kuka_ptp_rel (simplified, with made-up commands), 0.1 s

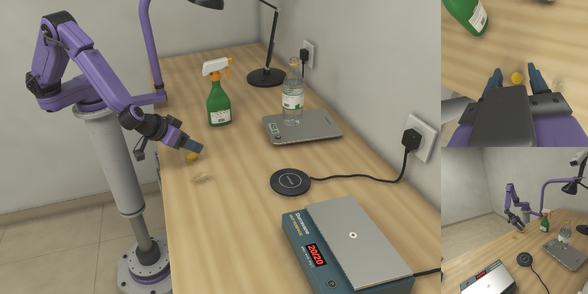R joints 53 -93 46 95 63 50 -126, 329 293 956, -33 62 -72, 88 47 0, 57. Camera 1129 261 1493, -81 12 -58, 21 97 -10

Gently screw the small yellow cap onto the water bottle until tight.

PTP_REL {A1 0.06, A2 -0.05, A3 0.38, A4 -0.06, A5 0.24, A6 -0.14, A7 -0.38}
